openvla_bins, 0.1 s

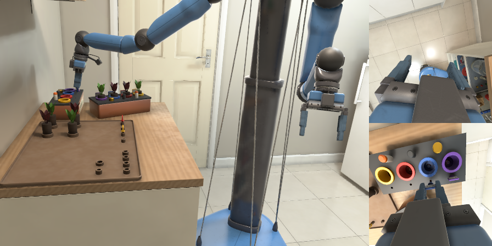R -530 -191 1570, -23 93 29, -20 -34 92, 26. L 402 33 936, -14 99 -4, -97 -13 22, 94. Base. Camera 495, 5 -94 -33

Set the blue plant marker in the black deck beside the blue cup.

128 129 129 128 128 128 61 128 128 128 128 128 128 255 128 128 128
